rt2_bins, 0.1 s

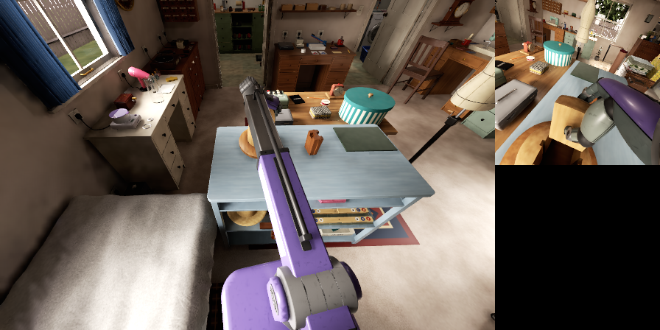R 843 -147 241, 38 -14 -91, -19 -98 7, 45, tips 14 16 122, 21 76 123, 4 77 123, -12 76 120, -27 72 108. Base. Head -12 49. Camera 30 149 755, 65 -13 -75, -20 -98 0

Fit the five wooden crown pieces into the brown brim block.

0 129 128 127 128 129 127 171 128 128 128 128 128 128 128 128 128 128 128 128 128 128 128 128 128 128 128 128
